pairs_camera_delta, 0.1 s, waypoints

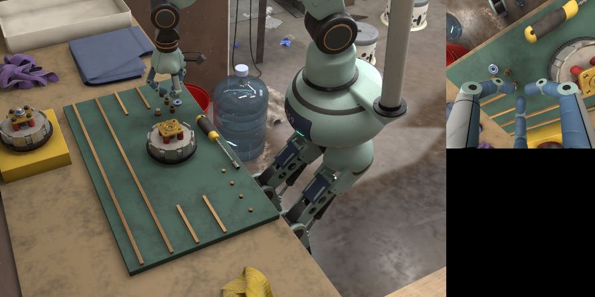R -150 -157 1412, -1 75 66, -53 56 -63, 18, tips 0 -19 132, 14 8 132, -14 8 132. Base. Camera 940, 0 -74 -67

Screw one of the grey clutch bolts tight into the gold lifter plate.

position x=-2 y=+4 z=+48 rotation rx=+0.4 ry=+2.1 rz=+1.8 grip=-1 thumb thumb_x=+0 thumb_y=+1 thumb_z=+0 index index_x=+1 index_y=+1 index_z=+1 middle middle_x=-1 middle_y=+0 middle_z=+1 | base forward=+0 left=+0 turn_left=+0.0
